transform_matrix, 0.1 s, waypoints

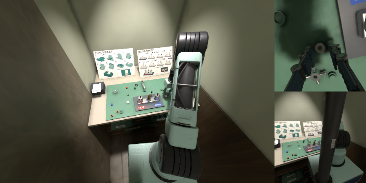R 523 -187 40, 0 0 -100, -12 99 0, 36. Base. Camera -2 129 712, 66 -5 -75, -8 -100 0
matrix: -0.993 -0.117 0.000 0.523 -0.117 0.993 -0.001 -0.187 0.000 -0.001 -1.000 0.040; gripper: 0.036
base: 0.000 0.000 0.000

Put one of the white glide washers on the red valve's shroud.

matrix: -0.993 -0.120 0.004 0.522 -0.120 0.993 -0.004 -0.187 -0.004 -0.005 -1.000 0.041; gripper: 0.012
